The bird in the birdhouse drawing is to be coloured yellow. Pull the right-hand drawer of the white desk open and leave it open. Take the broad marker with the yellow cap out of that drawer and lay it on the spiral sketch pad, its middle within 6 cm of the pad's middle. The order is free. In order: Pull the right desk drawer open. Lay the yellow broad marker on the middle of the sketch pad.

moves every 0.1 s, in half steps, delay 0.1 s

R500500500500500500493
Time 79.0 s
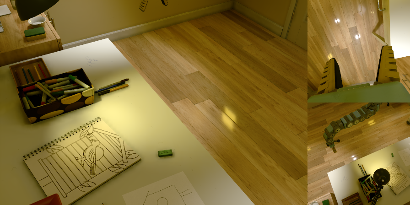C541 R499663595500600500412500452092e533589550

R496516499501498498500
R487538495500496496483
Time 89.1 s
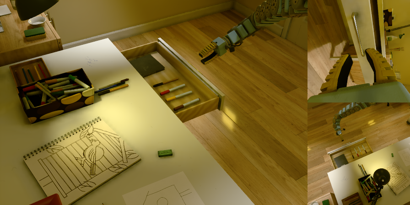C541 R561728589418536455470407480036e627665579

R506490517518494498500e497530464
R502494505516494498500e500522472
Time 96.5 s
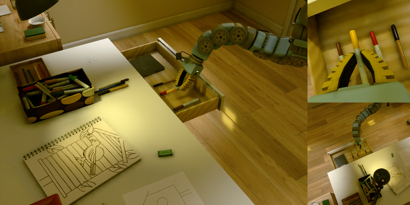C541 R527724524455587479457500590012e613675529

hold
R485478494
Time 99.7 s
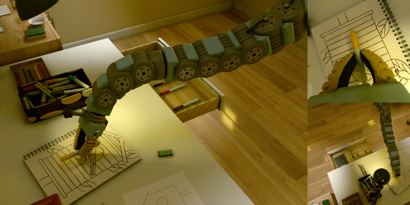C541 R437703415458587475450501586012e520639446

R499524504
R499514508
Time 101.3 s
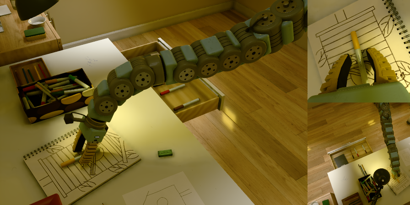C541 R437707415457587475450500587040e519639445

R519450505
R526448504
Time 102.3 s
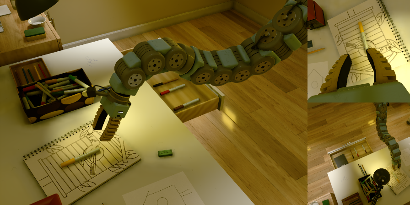C541 R457684419456586475450499587040e534649456

R510498502e506504496
Re499498497
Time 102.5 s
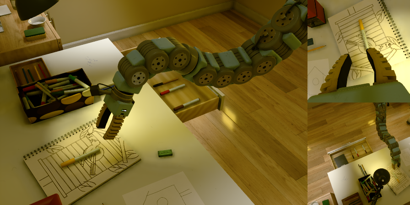C541 R459684419456586475450500587040e536651455

hold
R500500500
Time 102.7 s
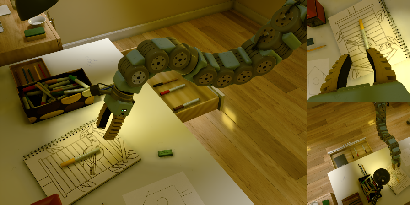C541 R459684419457587475450500587040e536651455

hold
hold
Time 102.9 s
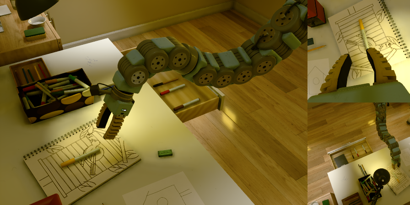C541 R459684419457587475450500587040e536650455

hold
hold
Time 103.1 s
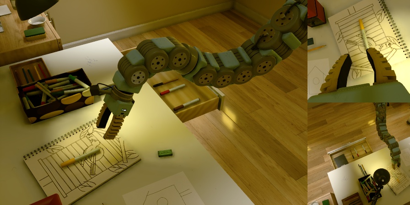C541 R459684419457587475450500587040e536650455

hold
hold
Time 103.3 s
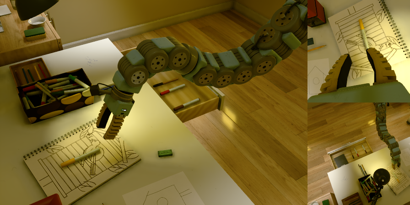C541 R459684419457587475450500587040e536650455

hold
hold
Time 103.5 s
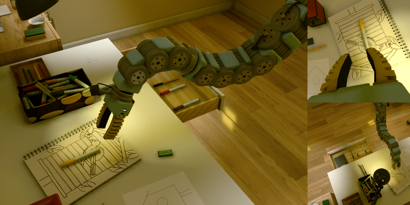C541 R459684419457587475450500587040e536650455

done
